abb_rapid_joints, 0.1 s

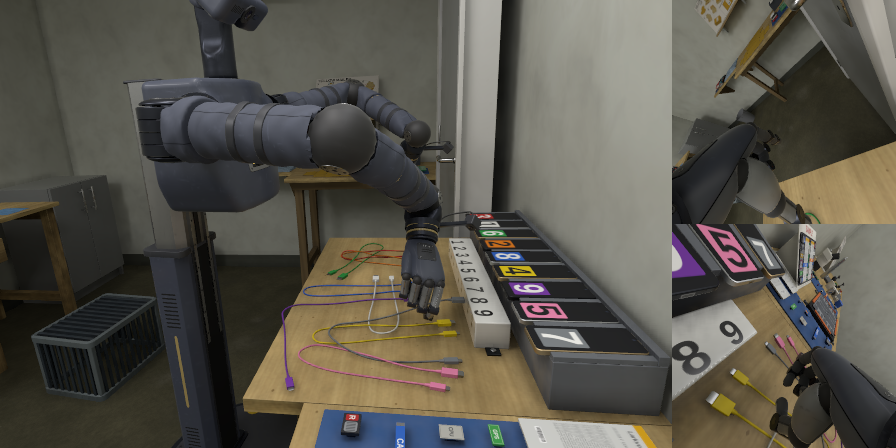R joints 88 17 -117 90 -103 100 -34, 490 -155 45, -19 -6 -98, 27 -96 0, 7, tips 18 31 106, 18 63 107, 7 43 74, -10 40 66, -21 39 59. L joints 113 63 -130 112 -94 106 -28, 390 413 144, -18 -7 -98, 34 -94 0, 71, tips 15 12 123, 15 -104 124, 6 -43 74, -10 -40 67, -21 -39 60. Torso joints 701. Base. Camera 535 -877 432, -26 93 -28, 97 25 -5
T_ROB_R: MoveAbsJ [88.4,17.3,-117.2,90.5,-102.6,99.7,-33.6], vmax, fine, tool0;
T_ROB_R: g_MoveTo 7.1;
T_ROB_R: Set_thumb [17.8,30.8,106.2];
T_ROB_R: Set_index [18.3,62.6,107.3];
T_ROB_R: Set_middle [6.6,43.3,74.4];
T_ROB_R: Set_ring [-9.8,40.1,66.0];
T_ROB_R: Set_little [-21.3,38.9,59.4];
T_ROB_L: MoveAbsJ [112.6,62.8,-129.8,111.5,-94.4,105.8,-28.5], vmax, fine, tool0;
T_ROB_L: g_MoveTo 70.9;
T_ROB_L: Set_thumb [15.1,12.3,123.0];
T_ROB_L: Set_index [15.3,-104.0,124.3];
T_ROB_L: Set_middle [6.1,-43.3,74.4];
T_ROB_L: Set_ring [-9.8,-39.7,66.5];
T_ROB_L: Set_little [-21.3,-39.0,59.5];
Set_torso [701.3];
Set_base [0.0,0.0,0.0];

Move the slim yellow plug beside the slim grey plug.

T_ROB_R: MoveAbsJ [88.2,17.1,-117.3,89.9,-103.2,98.9,-34.7], vmax, fine, tool0;
T_ROB_R: g_MoveTo 7.0;
T_ROB_R: Set_thumb [18.0,31.3,106.8];
T_ROB_R: Set_index [17.8,62.9,107.5];
T_ROB_R: Set_middle [6.6,42.8,73.9];
T_ROB_R: Set_ring [-9.8,40.2,66.3];
T_ROB_R: Set_little [-20.6,38.9,58.6];
T_ROB_L: MoveAbsJ [112.5,62.7,-129.8,111.4,-94.4,105.8,-28.5], vmax, fine, tool0;
T_ROB_L: g_MoveTo 71.5;
T_ROB_L: Set_thumb [15.1,12.0,123.1];
T_ROB_L: Set_index [15.8,-105.7,124.1];
T_ROB_L: Set_middle [6.2,-43.3,74.3];
T_ROB_L: Set_ring [-9.9,-39.4,67.3];
T_ROB_L: Set_little [-21.1,-39.0,59.4];
Set_base [0.2,0.0,0.0];
